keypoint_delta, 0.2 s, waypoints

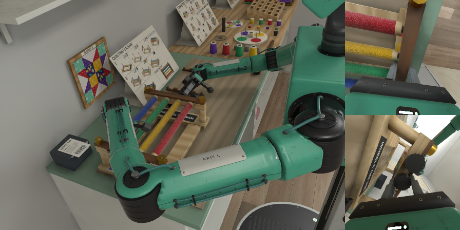R -28 738 1085, -44 0 -90, 58 -77 -28, 42. L -233 736 733, 0 100 0, -44 0 -90, 28. Base. Camera 1677, -6 61 79, 99 10 0

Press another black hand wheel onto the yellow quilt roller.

R500500500506493498495508504 L500500500513500525489500475 B500500500
